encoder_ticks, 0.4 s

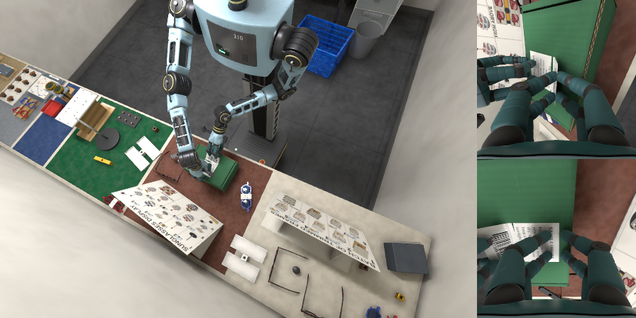R joints 58 -8 -76 35 58 -75 43, 519 6 91, -3 0 -100, 100 0 -3, 13, tips 18 -15 131, 19 14 131, -19 14 131, -19 -15 131. L joints -14 -8 -37 100 -39 -61 44, 417 2 104, 65 0 -76, -76 -7 -64, 0, tips 19 6 130, 19 -5 131, -19 -8 129, -19 4 130. Torso joints 859. Base. Camera 651 411 1112, -25 -26 -93, -50 86 -11
2706,1962,1185,2442,2710,1192,2534,13,18,-15,131,19,14,131,-19,14,131,-19,-15,131,1890,1960,1622,3190,1601,1353,2554,0,19,6,130,19,-5,131,-19,-8,129,-19,4,130,859,0,0,2048

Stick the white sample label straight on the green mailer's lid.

2702,1953,1185,2420,2710,1203,2525,0,18,-8,128,19,3,126,-19,3,126,-19,-2,126,1892,1958,1622,3190,1602,1349,2552,0,19,-2,127,19,14,119,-19,10,120,-19,-11,122,858,0,0,2048
